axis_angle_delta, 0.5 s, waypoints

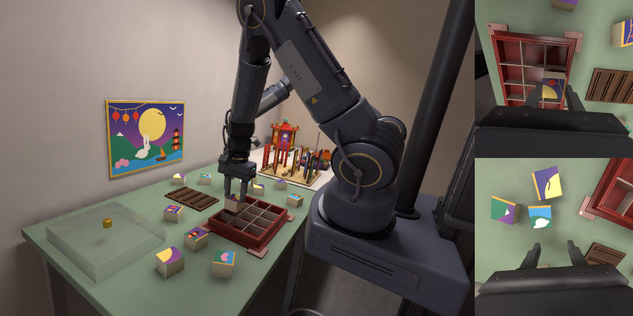R 541 -42 76, 0 0 -100, -49 87 -1, 54. L 396 144 87, 0 -4 -100, 100 7 0, 45. Base. Camera 27 704 404, 53 -80 -27, -81 -58 10

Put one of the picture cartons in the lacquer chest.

right position: -3.5 -4.6 -1.2; rotation: 0.31 0.02 -0.95 2.1
left position: 0.0 0.0 -2.4; gripper: 4.3
base: 0.0 0.0 0.0
